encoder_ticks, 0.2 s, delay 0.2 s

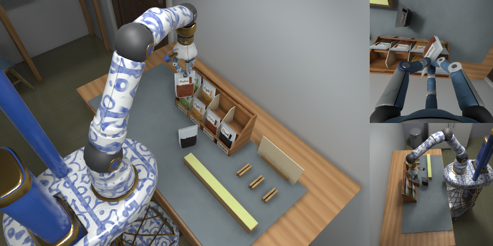R joints -5 27 17 88 -8 69 -37, 519 150 302, -4 -1 -100, 48 88 -3, 0, tips 0 -9 146, 5 4 146, -6 4 146. Torso joints 565. Base. Camera -55 -486 1078, 41 45 -79, 74 -67 0
1986,2358,2245,3044,1957,2830,1625,0,0,-9,146,5,4,146,-6,4,146,565,0,0,2048

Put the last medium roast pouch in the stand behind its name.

2017,2357,2160,3006,1986,2859,1828,0,0,1,141,-7,-4,138,6,-4,138,565,0,0,2048
